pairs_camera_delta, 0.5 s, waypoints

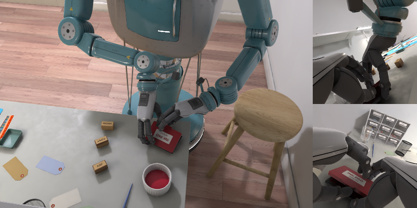R 0 88 898, 31 77 56, -44 64 -63, 61, tips 16 13 124, 21 86 125, 4 92 126. L 28 66 880, -64 63 44, 58 2 82, 28, tips 18 -29 122, 21 -72 125, 4 -73 125. Camera 755, 1 -66 -75

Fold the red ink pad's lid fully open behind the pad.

R: position x=+1 y=+2 z=+3 rotation rx=+1.2 ry=+0.1 rz=-0.1 grip=-15 thumb thumb_x=+1 thumb_y=+19 thumb_z=-3 index index_x=-1 index_y=-14 index_z=-1 middle middle_x=+1 middle_y=-12 middle_z=-1 | L: position x=-3 y=+9 z=+9 rotation rx=+9.3 ry=+6.2 rz=-3.0 grip=+15 thumb thumb_x=-1 thumb_y=+11 thumb_z=+2 index index_x=+0 index_y=-4 index_z=+0 middle middle_x=+0 middle_y=-4 middle_z=+0
